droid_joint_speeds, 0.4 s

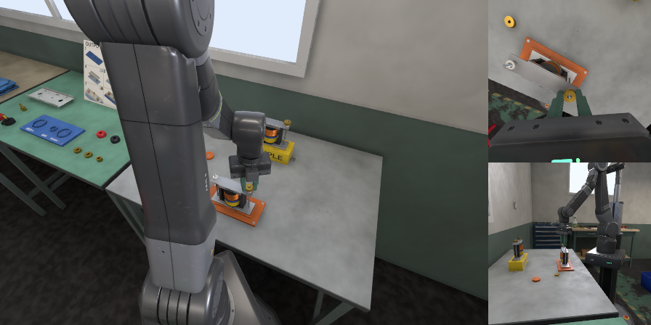R joints 36 23 115 0 42 162, 285 -249 936, 0 0 -100, -31 -95 0, 23. Torso joints 466. Base. Head -27 47. Camera -98 -37 1508, 61 -31 -73, -45 -89 0

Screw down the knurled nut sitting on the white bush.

[0.00, 0.00, 0.00, 0.00, 0.00, 0.12, 0.66, 0.000, 0.000, 0.000, 0.000, 0.00, 0.00]
